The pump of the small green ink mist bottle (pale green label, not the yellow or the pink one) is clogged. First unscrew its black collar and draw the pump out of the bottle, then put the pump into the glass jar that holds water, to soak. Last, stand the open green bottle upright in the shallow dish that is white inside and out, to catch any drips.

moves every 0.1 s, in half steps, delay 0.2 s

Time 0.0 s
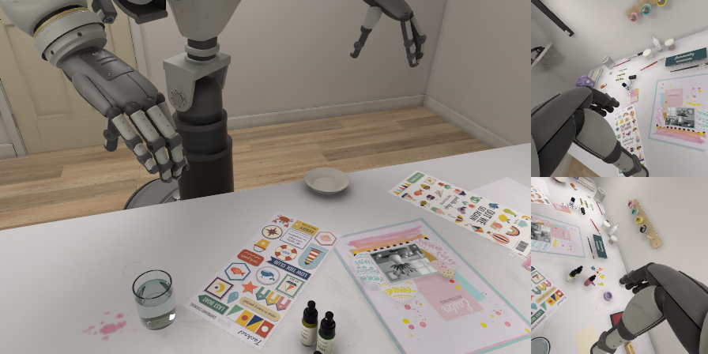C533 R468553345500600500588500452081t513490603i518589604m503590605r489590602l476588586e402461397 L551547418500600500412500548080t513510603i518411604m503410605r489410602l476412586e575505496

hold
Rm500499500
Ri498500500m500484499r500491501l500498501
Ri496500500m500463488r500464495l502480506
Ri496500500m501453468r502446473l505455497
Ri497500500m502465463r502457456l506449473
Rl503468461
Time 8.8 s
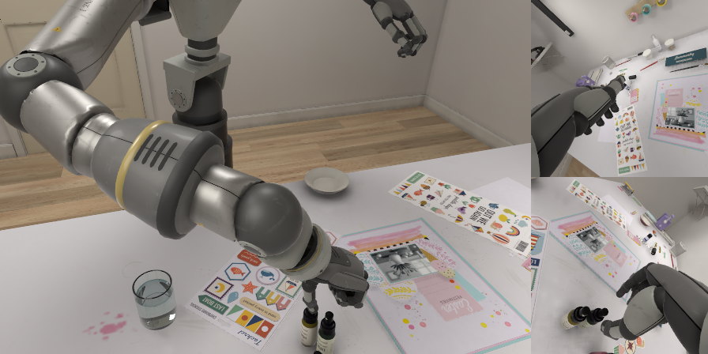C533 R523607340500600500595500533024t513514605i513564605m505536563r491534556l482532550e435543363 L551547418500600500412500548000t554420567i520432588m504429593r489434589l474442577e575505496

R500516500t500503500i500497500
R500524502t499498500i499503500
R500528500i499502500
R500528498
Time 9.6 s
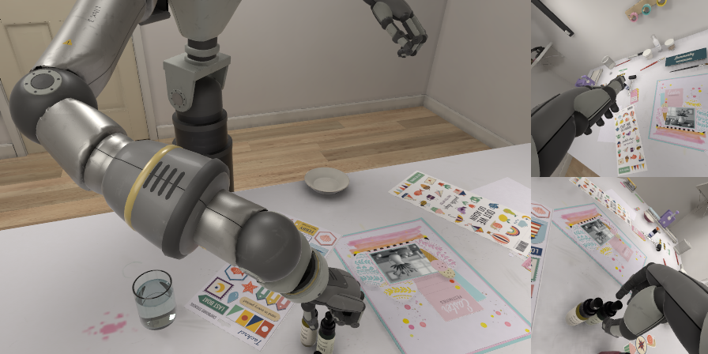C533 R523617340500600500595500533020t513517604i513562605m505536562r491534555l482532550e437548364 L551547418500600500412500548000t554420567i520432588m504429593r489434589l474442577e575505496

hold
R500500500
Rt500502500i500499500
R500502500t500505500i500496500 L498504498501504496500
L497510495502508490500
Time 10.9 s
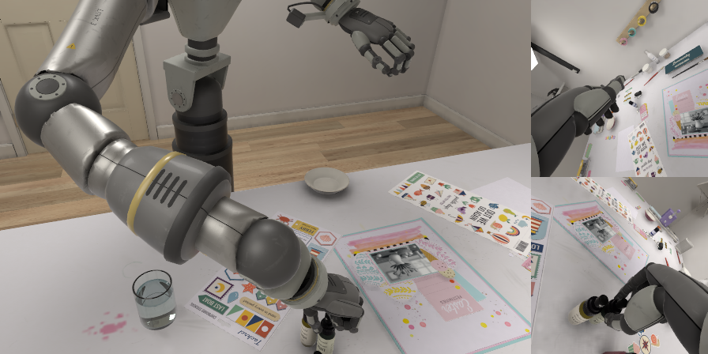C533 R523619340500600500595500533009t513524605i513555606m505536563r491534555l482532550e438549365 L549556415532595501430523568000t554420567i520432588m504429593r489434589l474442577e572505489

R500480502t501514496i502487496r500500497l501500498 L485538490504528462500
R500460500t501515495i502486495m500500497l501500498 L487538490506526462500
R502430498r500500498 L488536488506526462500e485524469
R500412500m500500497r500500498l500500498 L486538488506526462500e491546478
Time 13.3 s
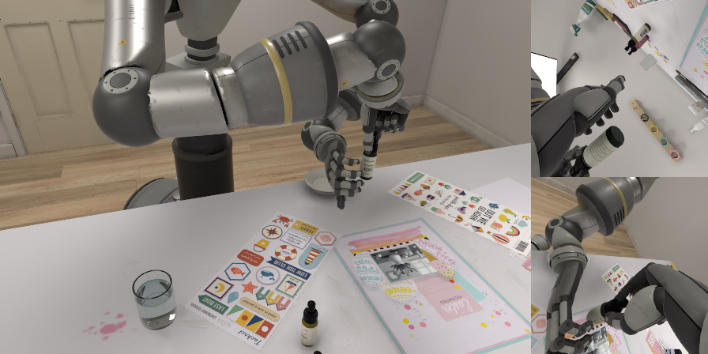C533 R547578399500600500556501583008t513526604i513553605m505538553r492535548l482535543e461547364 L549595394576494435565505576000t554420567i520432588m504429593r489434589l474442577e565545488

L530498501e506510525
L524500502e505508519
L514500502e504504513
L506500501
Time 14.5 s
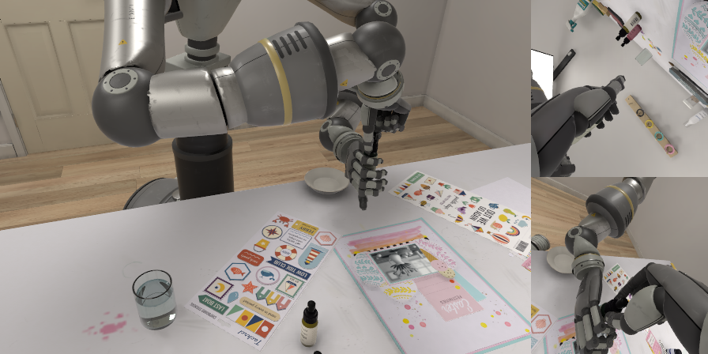C533 R547578399500600500556500583008t513526604i513553605m505538553r492535548l482535543e461548364 L557594393576494435565505576000t554420567i519440584m504438589r490442585l474448573e567548495

Li500507492m500508491r500508491
Li500506492m500507491r500506491
Li500505491m500506491r500505491
Li500505491m501506490r500505491
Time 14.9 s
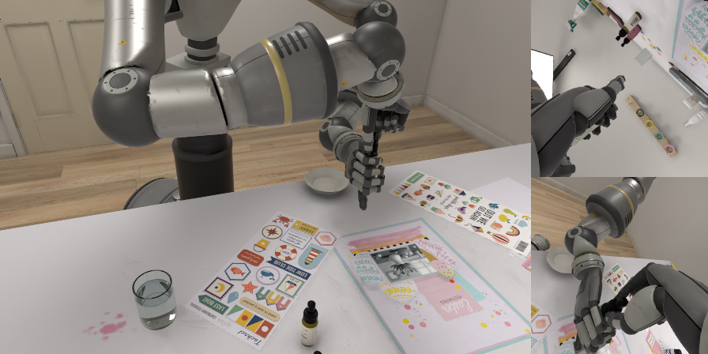C533 R547578399500600500556500583007t513526604i513554605m505538553r492535548l482535543e461548364 L557594393576494435565505576000t554420567i519450575m504449578r490453574l475450572e567548495

Li500505491m500505490r500505490
Li500505491m500505490r500499502
Li500502496m500502496r501500500l500502499
Li500500499m500500499r500500499
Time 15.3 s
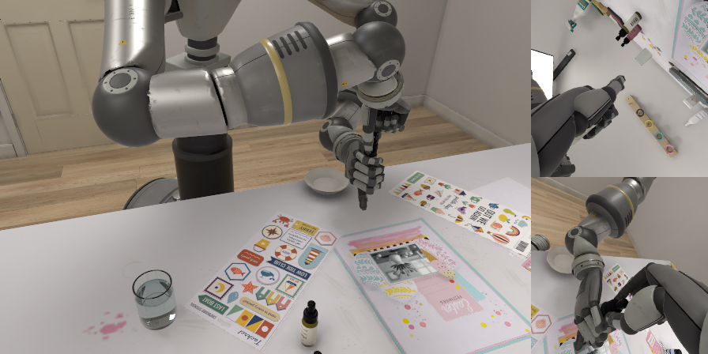C533 R547578399500600500556500583008t512526604i513553605m505538553r492535548l482535543e461548364 L557594393576494435565505576000t554420567i519456563m504457566r490459565l474450573e567548495

Lt498499500i500500499m500500499r500500499l500502498
Lt496498500r500501498l501502498
Lt495497499m500500498r500501498l501502498
Lt495498499i500500498m500500497r500501497l500503498
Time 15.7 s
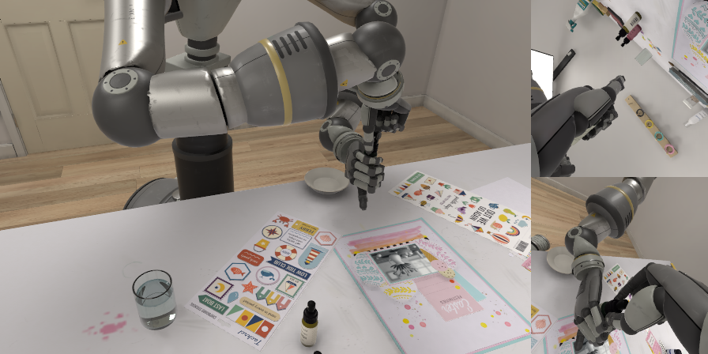C533 R547578399500600500556500583008t512526604i513553605m505538553r492535548l482535543e461548364 L557594393576494435565505576000t553419567i519458561m504458565r490458566l474452571e567548495

Li500500497r500501497l500503497
Lt497499499m500501496r500501497
Li500500497r500501497
Li500500497r500501497l500501499
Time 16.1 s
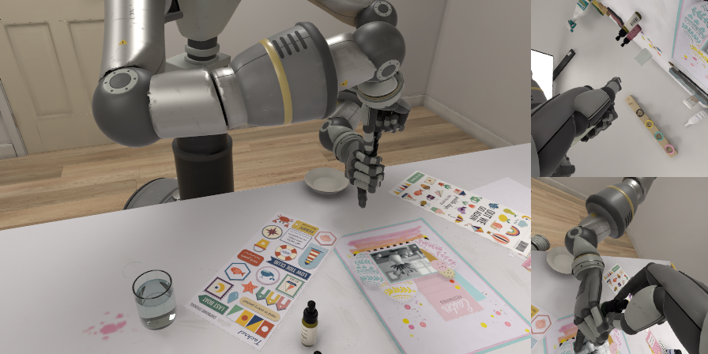C533 R547578399500600500556500583007t512526604i513554605m505538553r492535548l482535543e461548364 L557594393576494435565505576000t547417566i519458559m504458564r490459564l475455568e567548495

Rt502511497i502489497r500501500 Li500500497m500501496r500501497l500501499
Rt501504499i501496499 Li500500497
Rt500499500i500501500r500499500 Li500500497r500501497l500501499
Rr500499500 Lm500500496r500501497
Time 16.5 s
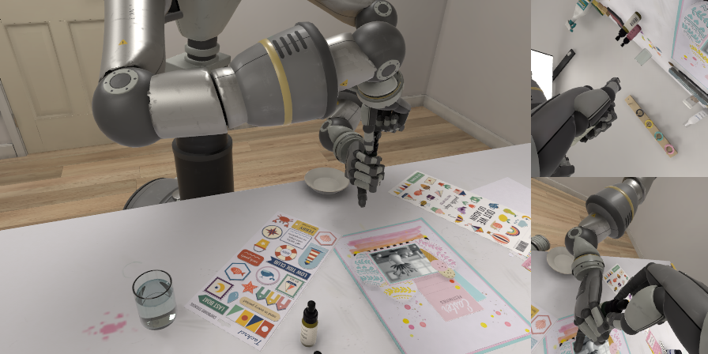C533 R547578399500600500556500583008t511526604i513554605m505538553r492535548l482535543e461548364 L557594393576494435565505576000t546417565i519459557m504460562r490461563l475455567e567548495

Rt500499500 Lt499499500i500500497m500500496l500501499
Rt501499500i500500499 Lm500500496r500501497
Rt501496500i500501500 Li500500497m500500496r500501497l501501499
Rt501492500i500506500m500499503r500500502l500500501 Lm500500496
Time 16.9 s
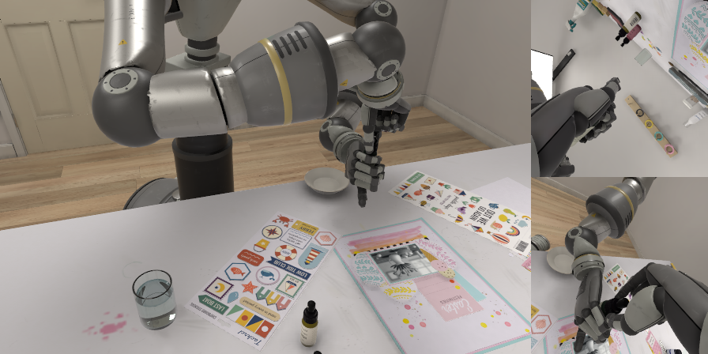C533 R547578399500600500556500583010t511525604i513557605m505538553r492534548l482535543e461548364 L557594393576494435565505576000t546416565i519459554m504461561r490462562l475456566e567548495

Rt501490500i500509500m500499506r500500503l501498502 Li500499497m500500496r500501497l500501499
Ri500508500m500499506l500498504 Ll500501499
Ri500503500m500500505r500500505l500499503
Ri500499500m500500504 Li500500498l500501499
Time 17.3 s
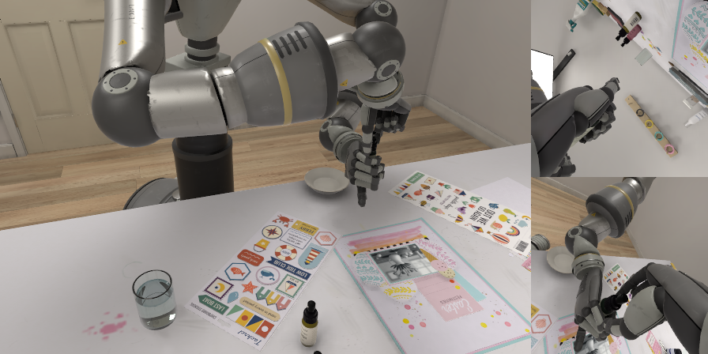C533 R547578399500600500556500583022t512516604i513564605m505536557r492534550l482534545e461548364 L557594393576494435565505576000t545416565i519459552m504462561r490464561l475457566e567548495

R500498500r500500504l500500501 Lm500500496r500500498
R500490500l500500501
R500480500l500500501 Li500500498l500501499
R500474500l501500501 Lr500500497
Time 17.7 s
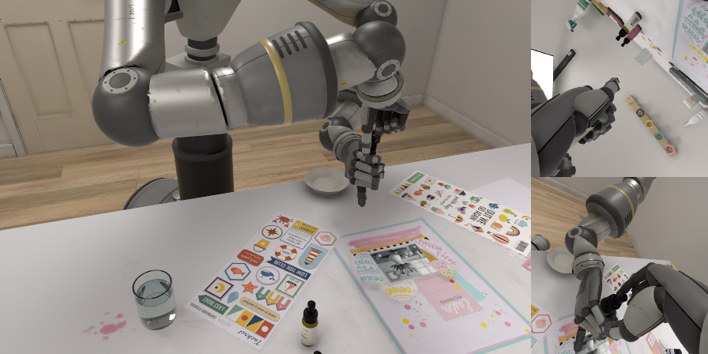C533 R547578399500600500556500583024t513514604i513565605m505536561r492534554l482533547e461547364 L557594393576494435565505576000t545416565i519459551m504463560r490464560l475458565e567548495

R500476500l501500502 Lm500499496
R500486500 Li500499498
R500494500 Lr500500497l500501499
Lm500499496
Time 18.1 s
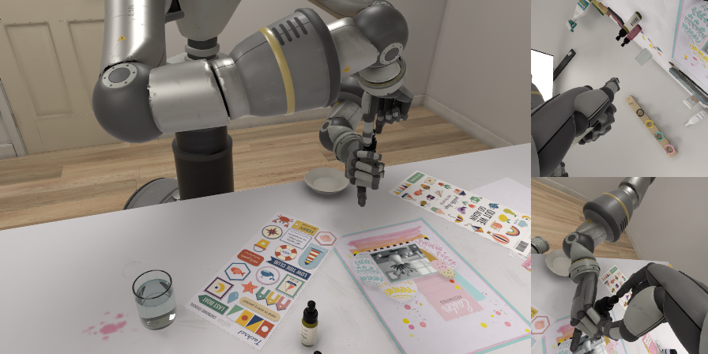C533 R547573399500600500556500583024t513514604i513565605m505536562r492534555l482533549e462546363 L557594393576494435565505576000t545416565i519460550m504464559r490465559l475459564e567548495

hold
R498498502 Li501499498r500500497l500501499
R487490504499498496500
R477480507494496487500
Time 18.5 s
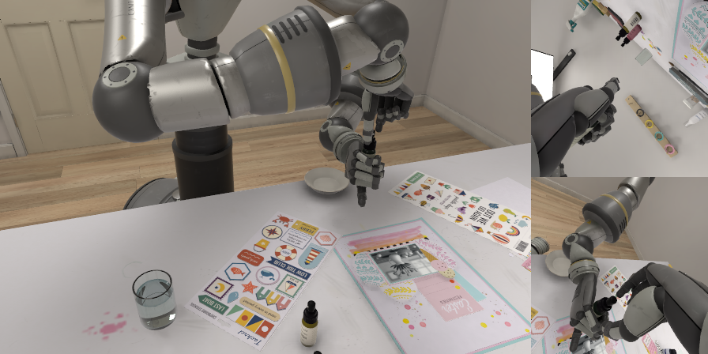C533 R547573399500600500556500583024t513514604i513565605m505536562r492534555l482533550e462546363 L557594393576494435565505576000t545416565i519460549m504465559r490466558l476460564e567548495

R472486508487492468500 Li500499498m500499496r500500497l500501499
R476498508479488450500
R480508509475484439500e412486496
R485512508473484437500
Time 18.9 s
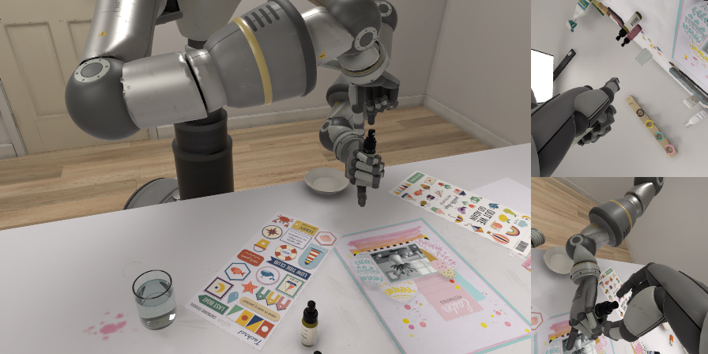C533 R543570400512599495553498585024t513514604i513565605m505536562r492534555l482533550e455544362 L557594393576494435565505576000t545416565i520461548m504465559r490467558l476460563e567548495

R485516508473484437500 Lm500498496l500501499
R487516508473484437500 Lr500500497
R489516506473484437500
R493518505475484437500
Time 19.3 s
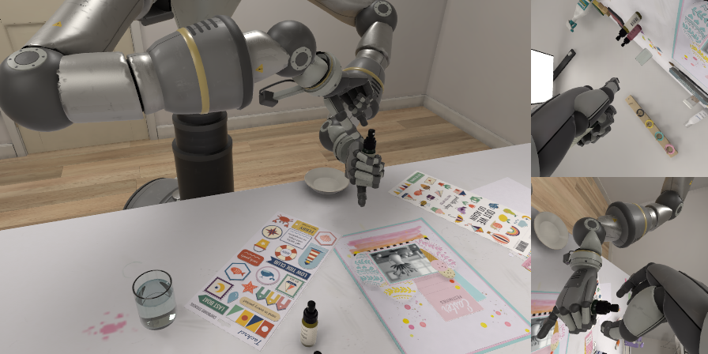C533 R541572402560578480539494592024t513514604i513565605m505536562r492534555l482533550e436541362 L557594393576494435565505576000t545416565i520461547m504466558r490467557l476461563e567548495

R497518504478486446500
R504518503482490457500 Lm500498496
R510516502485492465500
R521520497490494476500
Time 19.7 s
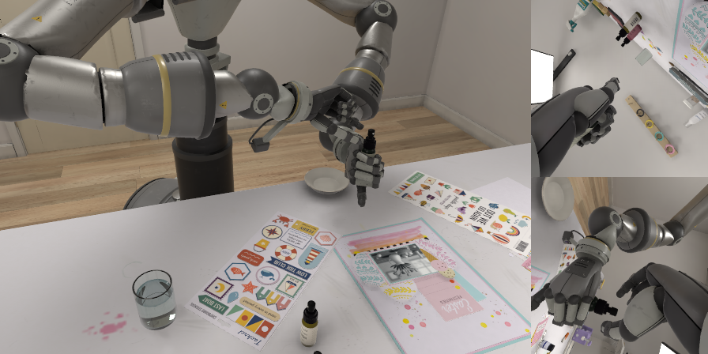C533 R540575403588542478526496596024t513514604i513565605m505536562r492534555l482533550e425539364 L557594393576494435565505576000t545416565i520461547m504466558r490468557l476462562e567548495

R531522493494496485500 Lr500499497
R533522493
R529518494
R517510497
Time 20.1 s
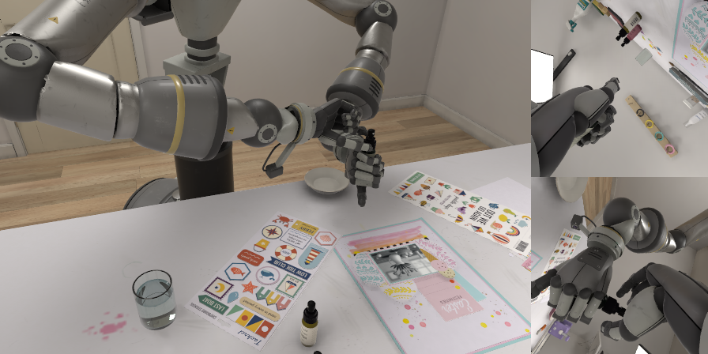C533 R545579402594526479522499598024t513514604i513565605m505536562r492534555l482533550e430538362 L557594393576494435565505576000t545416565i520461547m504466558r490468557l476462562e567548495

hold
Rm500500501
L498500500l500501499
Rt500501500i500499500
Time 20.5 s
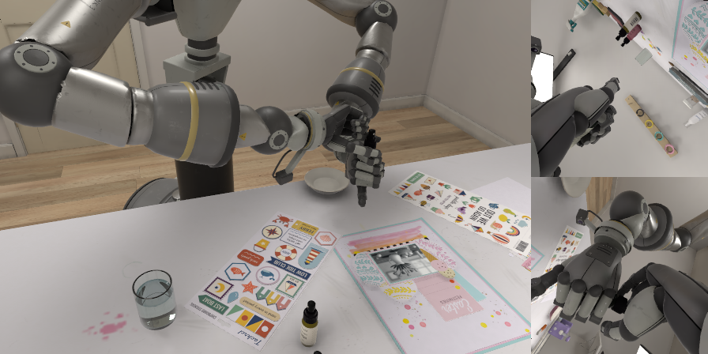C533 R548580401594526479522499598024t513514604i513565605m505536562r492534555l482533550e435540362 L557594393576494435565505576000t545416565i520461547m504466558r490468557l476462562e567548495

Rt500505500i500495500
hold
Rt500504500i500495500
Rt500504500i500496500
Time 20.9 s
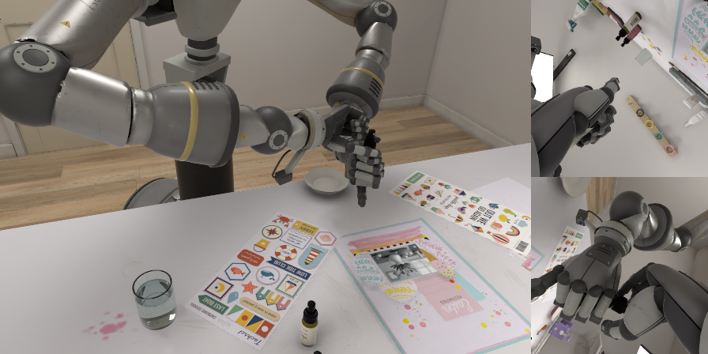C533 R548580401594526479522499598021t513516604i513562605m505536562r492534555l482533550e434540362 L557594393576494435565505576000t545416565i520461547m504466558r490468557l476462562e567548495

Ri500496500
Rt500504500i500496500
Rt500504500i500496500
Rt500504500i500495500
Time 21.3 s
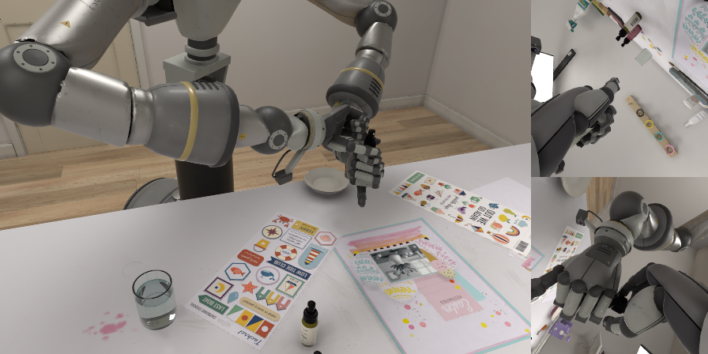C533 R548580401594526479522499598014t513520604i513557605m505536562r492534555l482533550e434540362 L557594393576494435565505576000t545416565i520461547m504466558r490468557l476462562e567548495

Rt500504500i500495500
Rt500504500i500495500
Rt500504500i501495500
Rt500504500i500500499
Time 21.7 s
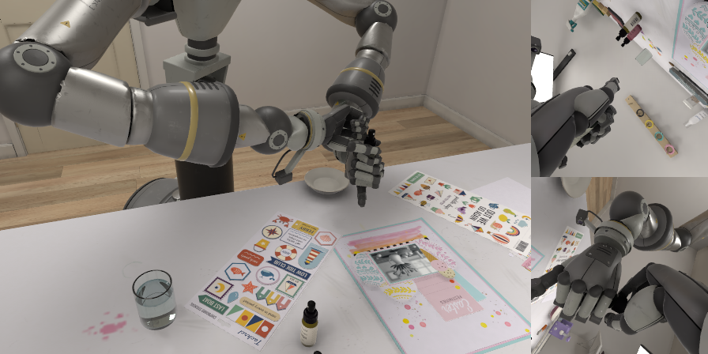C533 R548580401594526479522499598007t513525604i513552605m505536562r492534555l482533550e434540362 L557594393576494435565505576000t545416565i520461547m504466558r490468557l476462562e567548495

Rt500504500i500500499
Rt500504500
Rt501513495i503484495m500500499r500500499l500500499
Rt503527487i506471486m500500497r500500497l500500498
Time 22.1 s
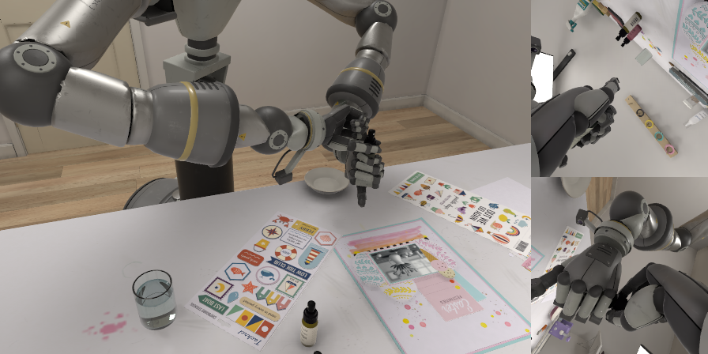C533 R548580401594526479522499598003t513528605i513551605m505536562r492534555l482533550e434540362 L557594393576494435565505576000t545416565i520461547m504466558r490468557l476462562e567548495

Rt505536477i508463475 Li500499500m500499498r500499499l500500498
Ri507466477m500500498l500500498
Ri507470479m500500498r500500498l501500498 Li500499499r500499498
R498502502500498500500m500500498r500500498 L504498501500502500500l500500498
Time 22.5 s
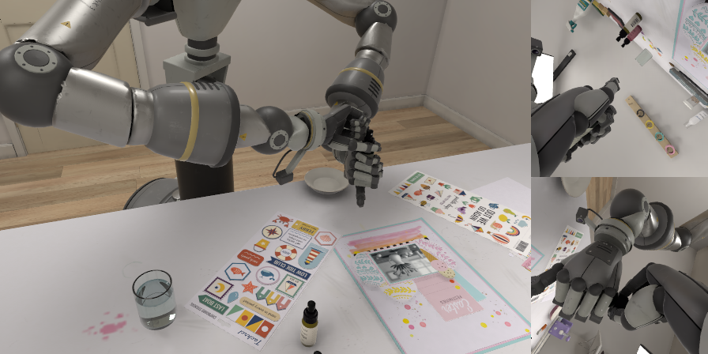C533 R549580401594526479522499597000t513533603i514544603m506537558r492534553l482533548e435540362 L557595393576494435565505576000t545416565i520461547m504466558r490468557l476462562e567548495

R500502502500494500500i506472481m500500498r500500498l500500498 L502498498500508502500
R500500500500488500500 L501498494500516502500i500498499m501498494r500499496l500501498e506498511
R498500498500480500500m500499499r500500498l500500498 L497498491500526502500e507500517
R496502497500472500500 L495500491500534502500r500499496e507498519
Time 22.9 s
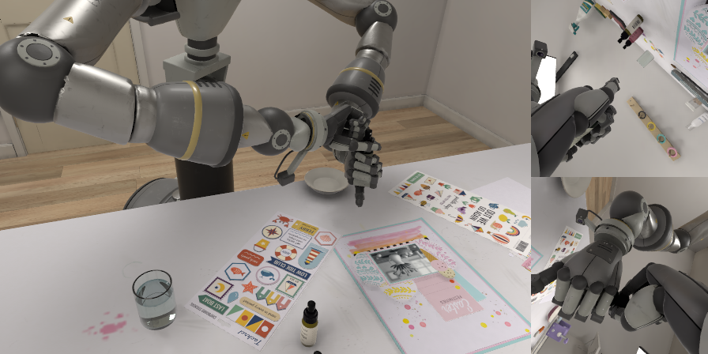C533 R549580401595525482519499598000t513534602i515543602m506539554r492534551l482533546e436538361 L556594393573494432568505573000t545416565i520461547m504467558r490468557l476462561e567548495

R496502499500468500500t505531480m500499499r500500498l500501498 L495500491500538502500m500497494r500499496e508494513
R496502499502468502500 L493500493500540502500m500497494e507490507
R496502499502468502500 L495500495500540502500r500499496e506484499
R496502499500468500500t505530481r499501499l500501499 L497498495500540502500m500497494e504480488
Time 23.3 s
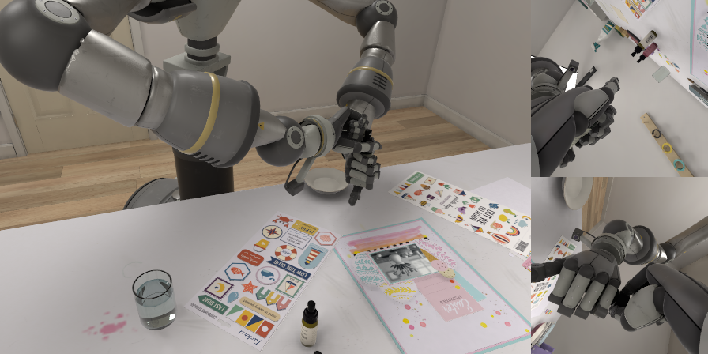C533 R549580402597525500500499600000t513535601i515543602m505539553r492534549l482534544e444527357 L553595390555494417583505555000t545416565i520461547m504468555r490469555l476463560e568548498

R496502499500468500500 L494500497500540502500r500499496e501478480
R496502497502468500500 L494500497500542502500m500497494e500478474
R496502497502468500500 L494500499499542504500r500499496e495482469
R494502497500468502500r500501499 L492500501499542504500m500496494e491488468
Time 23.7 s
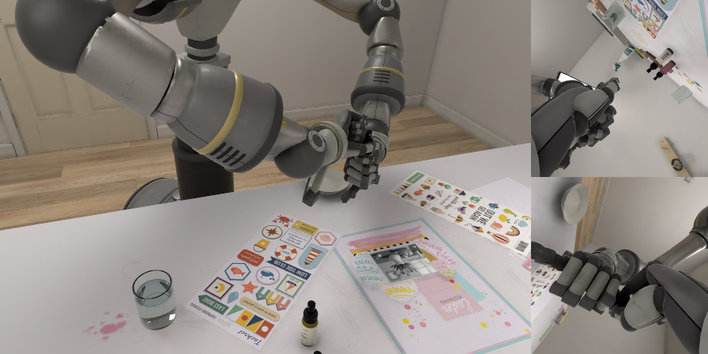C533 R549580402594525522478498597000t514536601i515542602m505539552r491535548l482535543e451522356 L550594388531493405595505531000t545416565i520461547m504470553r490471552l476463560e569546496

R496500497500468500500 L492498501500542502500r500499496e487492466
R496502497500468500500 L491500503500542502500l500501498e483500467
R496502497502468500500 L493500503500542502500m500496494e479506466
R496502497502468500500 L493500505500540502500r500498496
